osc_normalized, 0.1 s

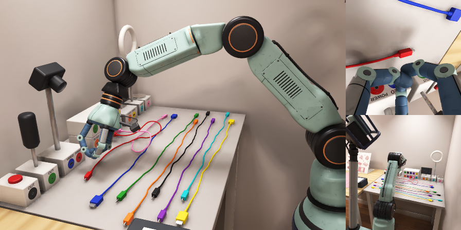R 606 207 51, 17 51 -84, 26 80 54, 0, tips 0 5 124, 8 0 135, -8 0 135. Base. Camera 149 843 446, 30 -89 -35, -95 -32 -2

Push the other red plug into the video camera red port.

[0.003, 0.005, -0.001, -0.001, 0.001, 0.068, 1.00, 0.000, 0.000, 0.000, 0.000, 0.000, 0.000, 0.000, 0.000, 0.000, 0.000, 0.000, 0.000]
